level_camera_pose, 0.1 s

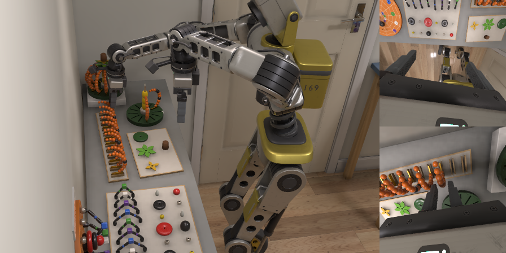R -250 1055 1551, -12 99 -9, -26 6 96, 23. L 13 752 1106, 0 100 0, -2 0 100, 110. Base. Camera 1160, 3 60 80, 100 -5 0
R438764638488599491474506596023 L503688526500600500498500600110 B500500500

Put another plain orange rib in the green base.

R438769638488599491474506596023
